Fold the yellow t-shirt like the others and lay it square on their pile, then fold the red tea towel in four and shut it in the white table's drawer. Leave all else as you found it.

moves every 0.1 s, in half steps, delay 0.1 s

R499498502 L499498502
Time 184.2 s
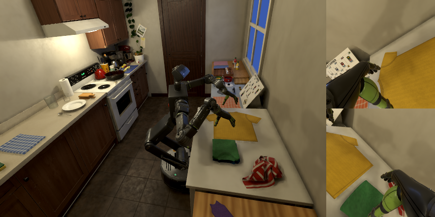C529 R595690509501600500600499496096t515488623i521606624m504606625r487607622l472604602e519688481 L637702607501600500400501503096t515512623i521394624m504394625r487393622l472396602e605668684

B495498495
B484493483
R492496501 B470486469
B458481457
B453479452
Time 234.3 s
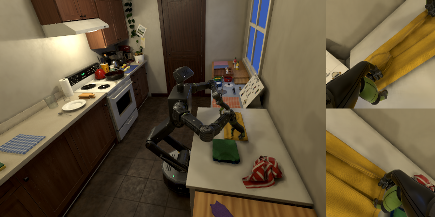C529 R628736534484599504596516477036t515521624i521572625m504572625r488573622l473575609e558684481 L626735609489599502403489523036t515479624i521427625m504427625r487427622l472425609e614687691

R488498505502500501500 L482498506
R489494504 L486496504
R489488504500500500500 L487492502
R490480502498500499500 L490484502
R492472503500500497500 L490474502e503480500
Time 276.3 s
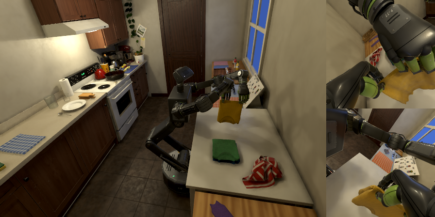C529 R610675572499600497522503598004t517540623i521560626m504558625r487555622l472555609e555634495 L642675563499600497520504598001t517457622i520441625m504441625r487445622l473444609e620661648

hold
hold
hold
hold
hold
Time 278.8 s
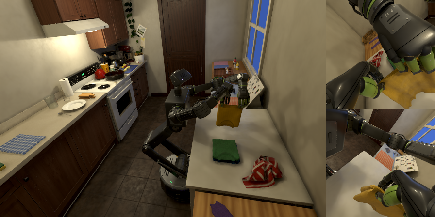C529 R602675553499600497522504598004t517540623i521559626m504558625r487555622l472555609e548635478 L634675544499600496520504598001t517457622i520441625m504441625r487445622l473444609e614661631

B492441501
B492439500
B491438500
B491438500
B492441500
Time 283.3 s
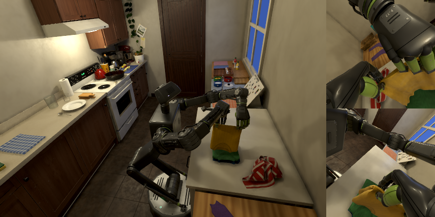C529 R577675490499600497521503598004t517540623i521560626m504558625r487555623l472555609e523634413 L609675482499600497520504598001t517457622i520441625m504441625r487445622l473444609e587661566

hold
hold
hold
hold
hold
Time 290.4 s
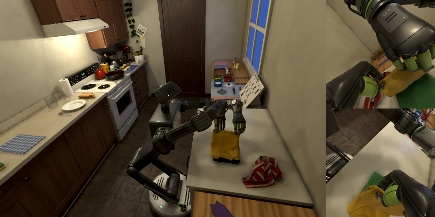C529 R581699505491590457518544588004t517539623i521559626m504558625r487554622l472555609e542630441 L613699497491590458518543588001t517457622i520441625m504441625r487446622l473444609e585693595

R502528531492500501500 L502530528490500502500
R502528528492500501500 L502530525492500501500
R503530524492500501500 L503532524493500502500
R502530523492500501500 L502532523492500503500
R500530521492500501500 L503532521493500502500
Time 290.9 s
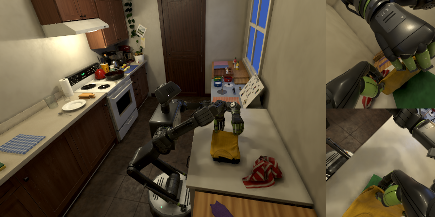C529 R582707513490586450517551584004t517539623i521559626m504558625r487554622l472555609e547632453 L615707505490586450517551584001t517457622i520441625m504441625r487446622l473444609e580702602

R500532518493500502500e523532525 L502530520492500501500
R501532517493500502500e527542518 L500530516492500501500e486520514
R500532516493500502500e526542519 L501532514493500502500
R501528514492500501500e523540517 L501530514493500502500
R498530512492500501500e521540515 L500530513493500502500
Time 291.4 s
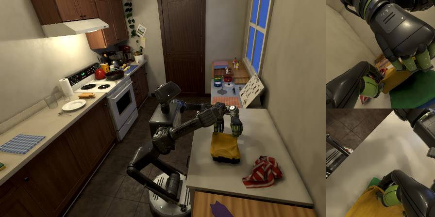C529 R583716518488582444516557580004t517539623i521559626m504557625r487554622l472555609e554640460 L616716510489582444516557580001t517457622i520441625m504441625r487446622l473444609e576708606

R499528510494500500500e520540514 L499528510494500500500
R498528509494500500500e518540513 L496526507494500500500
R498524506494500500500e515536513 L498524506496500502500
R498524506494500500500e511530515 L498524506496500502500
R498522506494500500500e508526515 L499520504494500500500
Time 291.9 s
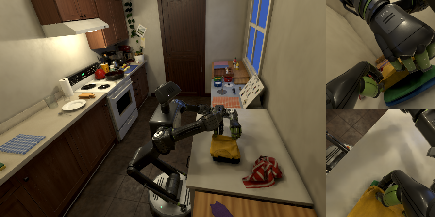C529 R583724521487578439516562577004t517539623i521559626m504557625r487554622l472555609e559650464 L616724513488578439515562577001t517457622i520441625m504441625r487446622l473444609e572713607

R499518504e508522512 L497518503
Re505512507 L497510500
L498504499500500500500r500501499
hold
hold
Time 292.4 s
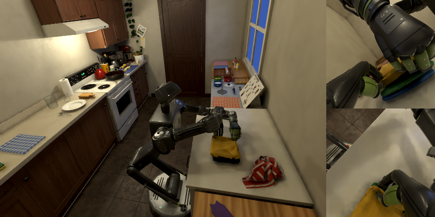C529 R584727523487577437516564575004t517539623i521559626m504557625r487554622l472555609e560655466 L616728514487577437515564575001t517457622i520441625m504441625r487446622l473444609e571716608

hold
hold
R497500497
R497500495499500502500
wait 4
R497500500e503510500 L500500500
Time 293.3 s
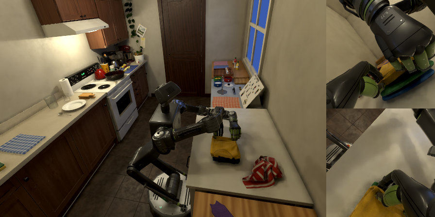C529 R583728522486576437515565575004t517539623i521559626m504557625r487554622l472555609e560655466 L616728514487576437515564575001t517457622i520441625m504441625r487446621l473444609e571716607

R499500502500498500500e504516498 L502500501
R502500501e504518498 L502500504500498500500
R502500501e504518501 L502502504
R502500501500498500500e503516500 L503502505t500488495
R500500500e503514500 L503500505
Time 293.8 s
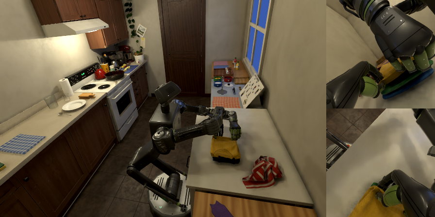C529 R584728523487576437514565575004t517539623i521559626m504557625r487554622l472555609e561658466 L617728515488576436515565575001t517457622i520440625m504441625r487446621l473444609e570716608

Re503510503
hold
L500500500
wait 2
R498498499t500515494i499489496 L500498500503498500500t500489495
R498498499501500498500t500513495i499490497m500496499e503512497 Lt500490496i500511496
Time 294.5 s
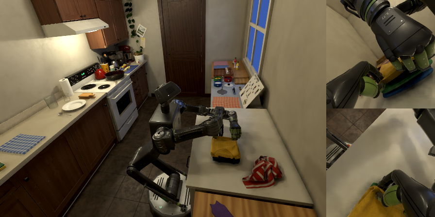C529 R584728523488576437514565575004t517539623i521559626m504557625r487554622l472555609e561660466 L617729516488576436515565575001t517457622i520440625m504441625r487446621l473444609e571716608

R497496500t499509497i499492497m500498499r500501500l500501500e504518495 L499498502t500494498i500509498m500504499r500499500l500499500
R497496500t499500500i500498499m500501500r500505500l500506500e502516494 L499498502t499504501i501503499m501500500r500495500l499495500
R500496500t498494501i500502500m500504501r500508500l500507500e503514500 L499496502t498510502i500499500m500498500r500493500l500493500
R498496499503500500500t499491501i500505500m500506500r501508499l500508500e502514494 L499496502503500500500t498513502i500495500m500495500r500491500l500491500
R498496499t499491500i500506500m500506500r501507499l500507500e502514494 Lt497513502i500495500
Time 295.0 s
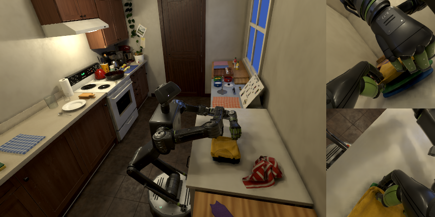C529 R584727523488577437514564576008t516537624i521559625m504559625r487558622l472559609e562663465 L617728516488577437514564575005t517460623i521440625m504440625r487442621l472440609e570715608

R498496499r500505500l500506500e501512496 L500498500t498516502i500494500m500494500r500494500l500494500
R497496500t500496500i500504500m500503500r500504500l500505500e501514498 L499498502503500500500t498515502i500497500m500497500
R497496500t500496500i500504500m500504500r500505500l500505500e501516498 Lt498517501i500496500m500496500r500496500l500495500
R497496500501500498500e503518500 L497494500501500498500t500503500r500497500l500497500
R498496499t500496500i500505500m500505500r500505500l501505500e501512498 Lt501500500i500496500m500496500r500495500l500495500
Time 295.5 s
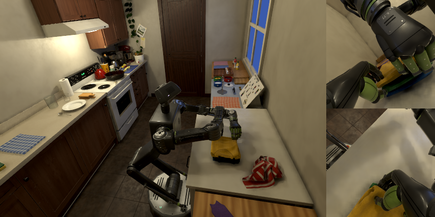C529 R584727524488578438514563576024t515527624i521566625m504566625r488567621l472568609e563667463 L617728517488578438514563577030t514478625i521433626m504433625r487433621l473431609e571715609

Rt500497500i500503500e502510501 Lt501497500l500497500
R499496502503500500500t500496500i500504500m500504500r500503500l500504500 L499494502503500500500t501500500i500496500m500496500r500496500l500496500
R499492507i500502500m500502500 L500492506506500500500l500498500
R501490514506500500500t500497500i500503500m500503500r500503500l500503500 L501490511507500498500t500502500i500497500m500497500r500498500l500497500
R501488517508500499500 L501486517507500498500
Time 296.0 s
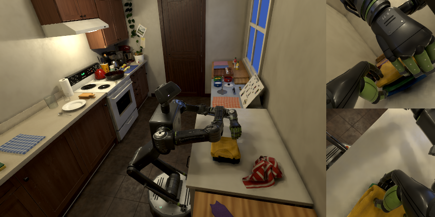C529 R585726525488579440515561578035t515522624i521572625m504572625r488572621l472574609e563669463 L618727518489579440514561578035t515479625i521428626m504428625r487427621l473425609e571713609

R501486514510500498500t500497500i500503500m500503500r500503500l500503500 L501484517508500499500t500503500i500498500m500498500r500497500l500497500
R502482513511500496500 L503484515510500498500t500502500r500498500
R504482511511500496500t500496500i500503500m500503500r500503500l500503500 L503482515511500496500t500503500i500497500m500497500r500496500l500497500
R501480511513500498500 L501478517513500498500r500498500
R499478510514502496500t500496500i500503500m500503500r500504500l500504500 L501476517515500497500t500504500i500496500m500496500r500496500l500496500
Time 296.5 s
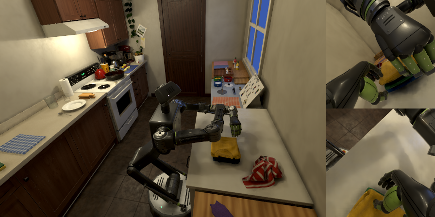C529 R586723529490584447516554583042t515518624i521576625m504576625r488576621l472578609e563669463 L619724523490584447515554583041t515481625i521425626m504425625r487424622l472422609e572709612

R499474510515504497500 L503474515517498496500
R501470508517504496500t500496500i500504500m500504500r500504500l500504500 L503472515517498496500t500504500i500496500m500496500r500496500l500496500
R499468507520506496500e497492476 L503468515518498497500
R498466506521508494500t501496500i500504500m500504500r500504500l500503500e493480471 L504466517521498497500t500504500i500496500m500496500r500496500l500497500
R499462504521508494500e492482467 L504464517524496497500l500498500
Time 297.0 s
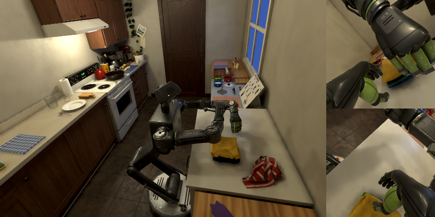C529 R587716533491592461520540589052t514513624i521580625m504580625r488581621l472583609e562668458 L620717528493591460516540590051t515486625i521420626m504420625r487419622l472417609e574701614

R497464503521508494500l500502500 L503466515522496495500
R497476503514506496500t500499500 L501476508514498496500
R497492500 L499492502506500500500
L498498499
hold
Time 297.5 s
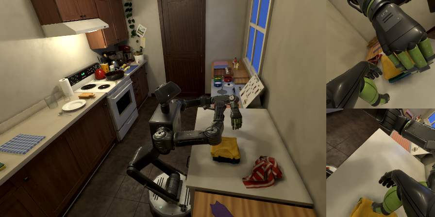C529 R587710535493596475526526593057t515511624i521582625m504583625r488584621l472586609e561665452 L621711532496597474514526596057t515489625i521417626m504417625r487416621l472415609e577694613

hold
hold
hold
L497498495
L495498493
hold
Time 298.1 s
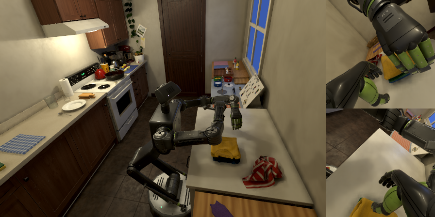C529 R587710535493596474526527593057t515511624i521582625m504583625r488584621l472586609e561665452 L621711531496597474514526595057t515489625i521417626m504417625r487416621l472415609e577694613

hold
R498496493t500501500r500499500l500499500 L498496499500498500500i500501500m500501500r500501500
R497484466503510500500 L501488493503490500500
R495470435504522498500t500502500i500499500r500498500l500498500 L503478487506480500500t500499500i500500499r500502500l500501500
R495464420505528497500t500506500i500497500m500498500l500499500 L504472483507476498500t501494500i500502500m500501500
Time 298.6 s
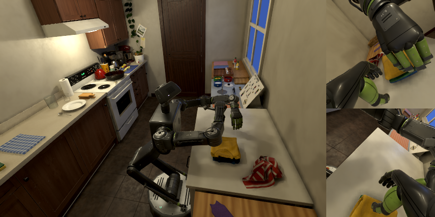C529 R587708530492597476531525592056t515511624i521582625m504583625r488583621l472585609e560665449 L622710531497597475509525596056t515489625i521418626m504418625r487417622l472415609e577694613

R493464418507526498500t500501500i499500500m500499500l500499500 L506472481507476498500t501500500i500501500l500502500e504476501
R495468422505526497500t500505500i500498500m500498500 L506476481506476500500t500496500i500503501m500502500e504474501
R497470424504526498500t499500500i500499500m500499500r500499500l500499500 L506478484507476501500t500500499i500501500m500501500r500501500e507478495
R497472424504526498500t500499500m500498500 L504478483507478501500t500499500m500501500l500501500
R498474422503526497500t500499500m500499500r500498500l500499500e458488441 L504476480506478500500i500501500r500502500l500501500
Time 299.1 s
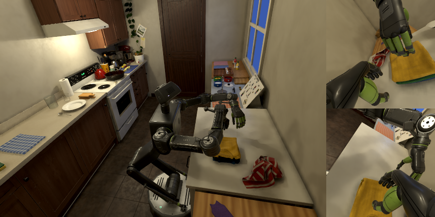C529 R586700509489598484554519582050t515515624i521580625m504581625r488581621l472583609e551662428 L624704526502598482487518597050t515485624i521420626m504419625r487419622l472417609e578688613

R498478422501526498500i500499500m500499500l500499500e456488444 L504480480506478500500m500501500
R498480422501526498500r500498500l500498500e456496447 L504480480507476501500r500502500l500501500
R500484423503526497500t500505500i500497500m500498500e456504450 L504482480507478501500t500495500i500503500m500502500l500501500
R500486423503526497500t500500501i500499500m500499500r500498500e454502453 L505484478507478501500t500499500i500501500m500501500r500502500l500502500
R500492423501526498500t500504500i500497500m500498500r500499500e453500457 L505488478506478502500t500495500i500503500m500502500
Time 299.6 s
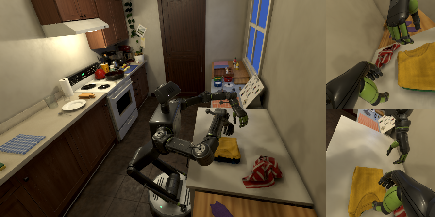C529 R587695488489599490573515566047t515516624i521578626m504579625r488579621l472581609e539661412 L626699521504599488467513593047t515484625i521422626m504421625r487421622l472419609e581682610

R501494425501526498500t500499500i500499500m500499500r500498500l500499500 L504488480506478502500t500499500i500501500m500501500l500502500
R503496426501524498500t500501500m500498500r500499500 L506488481506478502500t499500500m500502500
R503498426501524498500i500499500m500499500r500498500l500498500 L505488478506480502500t500500499i500501500m500501500r500501500
R503500426500526497500t500501500m500498500r500499500 L505490478506480502500t500501500m500502500l500501500
R503500426500526497500m500499500r500498500l500498500 L504492477506480502500t500499500m500501500r500502500l500502500
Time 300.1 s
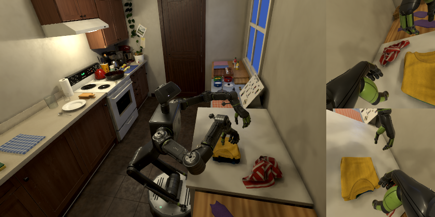C529 R588694468488599494587513547045t515517625i521577626m504577625r488577621l472579609e526662401 L628696515503600494448506585044t515482624i521424626m504423625r487422622l472421609e584678603

R504502427500524497500i500499500m500498500r500499500 L504492477506480502500t500495500i500503500m500501500
R506502429501524498500t500501500m500499500r500498500l500498500 L505490475506480502500t500499500i500502500r500502500
R506502429501526498500t500506499i500497499r500499500 L505492475505480504500t500495499i500503499m500502499
R507504427500526497500t500501500i500499500r500498500e466506484 L505492475505480504500t500501500i500501500m500501500r500502500l500501500
R506506429498524499500t500505500i500497500m500498500r500499500e468504486 L502494476505480504500i500499500m500502500
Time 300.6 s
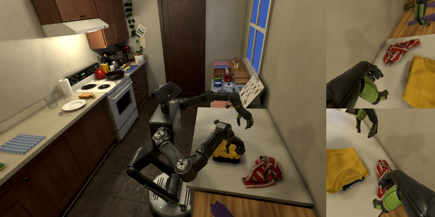C529 R590695447489599498596511525039t515520624i521574625m504575625r488575621l472577609e516666395 L630695509500600500433500574038t515479624i521427625m504425625r487425622l472422609e586673594

R507506430498524499500t500499500i500501500m500499500r500499500l501498500e469506487 L504494474505480504500i500499500m500499500r500502500l500502500
R507510430498524499500t500504500i500498500m500498500r500499500 L505494475505482504500t500496500i500503500m500501500
R508512428498524499500t499500500i501500500m500499500r500498500 L504496474505482504500t500498500i500502500m500503500r500502500l500502500
R510516430498524499500t500505499i500497500l500499500 L504494474505482504500t500496500i500503500m500502500r500501500
R509516437498524499500t500499500i500499500m500499500 L504496474505484504500t500501500i500499500m500502500
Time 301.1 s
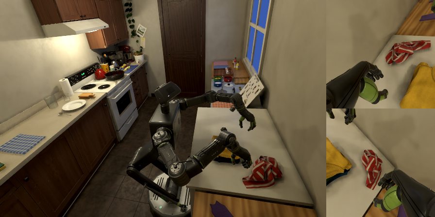C529 R593698427490600500599510502035t515523624i521573625m504573625r488573621l473575609e508668392 L631694501495600504421494560035t515478624i521429625m504427625r487427622l472425609e588669584

R504510461m500499500 L502498486503490503500i500499500
R501500490500504500500
R499496504
hold
hold
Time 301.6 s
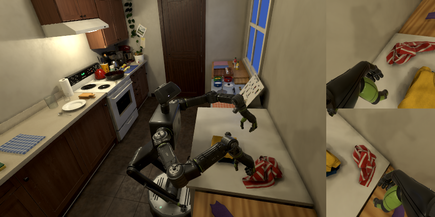C529 R594700420490600501599510494035t515522624i521572625m504572625r488572621l473575609e506669391 L631694499493600505417491555036t515479624i521428625m504428625r487427622l472425609e589667578

hold
L500498503
R500496506 L500498506
hold
R499496504
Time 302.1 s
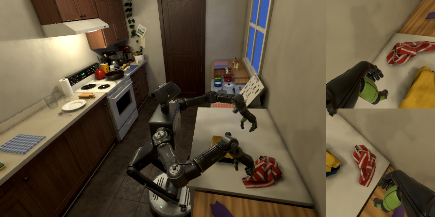C529 R595700421490600501599510494035t515522624i521572625m504572625r488572621l473575609e506669391 L632694499493600505417491555036t515479624i521428625m504428625r487427622l472425609e589668578

hold
hold
B502500496
B508502483
B517504465
B524505450
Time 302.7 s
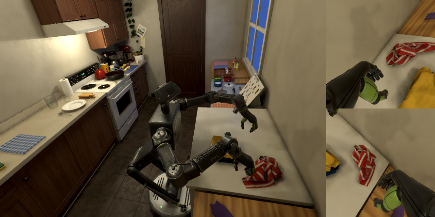C529 R593700419491600501599509492035t515522624i521572625m504572625r488572621l473575609e505669391 L632693496493600505418492557036t515479624i521428625m504428625r487427622l472425609e591668576

B529505441
B531505437
B530505438
B526504446
B520503460
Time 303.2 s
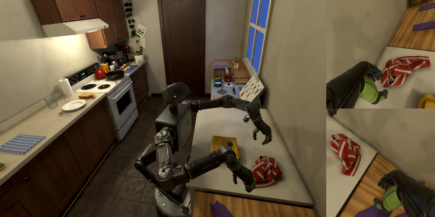C529 R585700396491600503595510471035t515522624i521572625m504572625r488572621l473575609e491669388 L639694463494600507433491573036t515479624i521428625m504428625r487427622l472425609e615668551

B511502477
hold
R496494507498500499500
hold
hold
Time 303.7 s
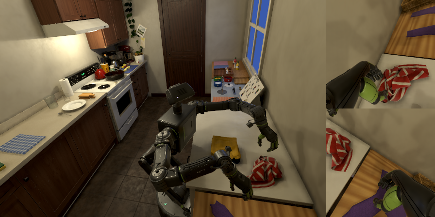C529 R579700389492600504593509463035t515522624i521572625m504572625r488572621l473575609e486669388 L639693452495600507439491578036t515479624i521428625m504428625r487427622l472425609e623667540

R504502498
hold
hold
hold
hold
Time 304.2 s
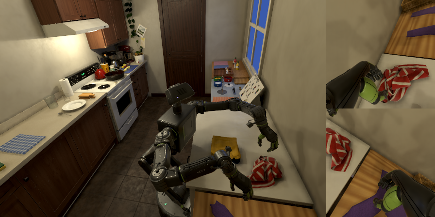C529 R580700388492600503593509463035t515522624i521572625m504572625r488572621l473575609e486669388 L639694451495600507439491578036t515479624i521428625m504428625r487427622l472425609e623668540

hold
R509498511500498500500 L503500500503486503500
R518500518500494500500m500499500 L506502500506472505500
R522500521498492499500 L505504497508468506500
R519500521498492499500 L506506500506468508500
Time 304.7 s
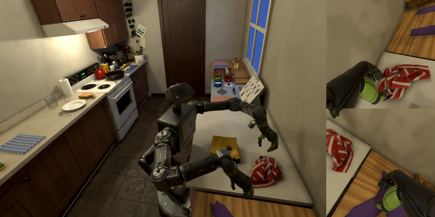C529 R582700390492600503593509465035t515522624i521572625m504572625r488572621l473575609e488669388 L640694451492599509431488571036t515479624i521428625m504428625r487427622l472425609e622667538

R519502521498494499500 L503508500506468508500
R519504521500494497500t500501500l500499500 L504510501506470508500
R519504521500492497500i500499500 L506510500506472508500
R519504521500492497500 L506510500503474508500
R517504520498492499500 L503512500503474508500
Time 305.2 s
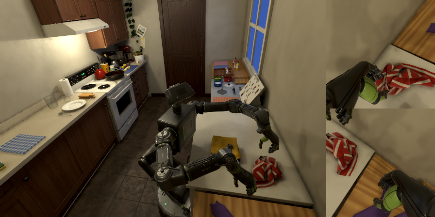C529 R587702395493600502596507472034t515522624i521572625m504571625r488572621l472574609e492669388 L641697450481598511415478548036t515479624i521428625m504428625r487427622l472425609e619666531

R517504520498492499500t500501500r500499500 L502514501503476508500
R517504520500492497500t500499500 L503514503503478508500
R517506520500492497500t500499500 L504514501503478508500
R517506520500492497500 L503516500503480508500
R517506520500492497500 L502516501502482507500
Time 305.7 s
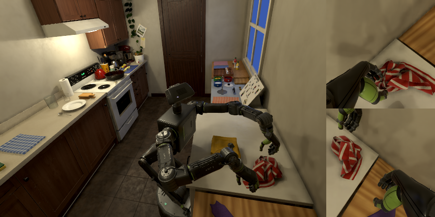C529 R592704400495600501598505479034t515522624i521571625m504571625r488571621l472574609e496670388 L642701450471595509409469527036t515479624i521428625m504428625r487427622l472425609e617667526

R514508520500492497500t500501500 L503518503502482507500
R514510520498490496500 L503522503501482508500
R514512520498490496500 L500526503501484508500
R516514519498492496500 L500526503502484507500
R514514517500492497500 L502526501500486506500
